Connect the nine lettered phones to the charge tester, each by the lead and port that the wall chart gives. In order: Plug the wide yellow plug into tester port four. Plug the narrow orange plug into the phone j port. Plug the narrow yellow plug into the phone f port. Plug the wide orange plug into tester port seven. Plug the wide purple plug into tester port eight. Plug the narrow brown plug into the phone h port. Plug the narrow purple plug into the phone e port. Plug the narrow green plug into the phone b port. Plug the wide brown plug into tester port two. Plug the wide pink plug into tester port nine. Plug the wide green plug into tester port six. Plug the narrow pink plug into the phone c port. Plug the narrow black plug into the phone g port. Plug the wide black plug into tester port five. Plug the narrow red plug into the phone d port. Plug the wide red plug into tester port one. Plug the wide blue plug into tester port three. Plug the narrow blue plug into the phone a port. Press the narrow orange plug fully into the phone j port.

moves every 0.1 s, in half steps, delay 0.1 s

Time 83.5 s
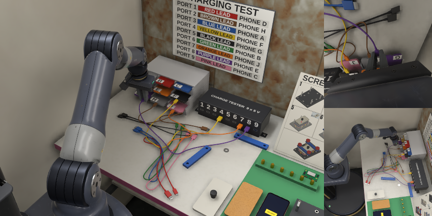C537 R480725566509598518411500546011e459621486

R564484516511526493500
R546502516506518497500
R526516514
R511514506
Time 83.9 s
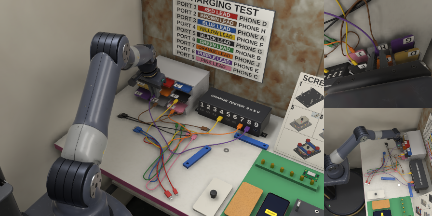C537 R491726570515597521418500557011e463625487

R502504500
hold
hold
hold
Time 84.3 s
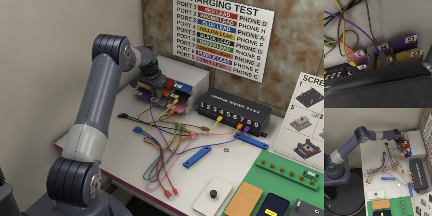C537 R491726571515597522418500557011e463625488

R502498498
R504496501
R505496505498500500500
R505498507
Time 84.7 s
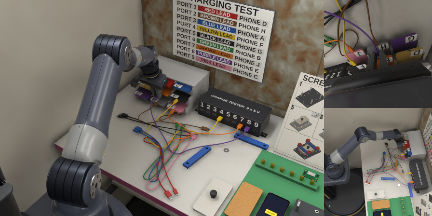C537 R492726571515597521418500557011e464626488

R505498507
R507500507
R509500509
R509500509
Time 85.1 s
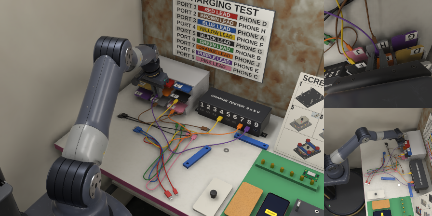C537 R492726572514597520418501557011e464628489

R512500514
R512500516
R502500500500500500500
hold
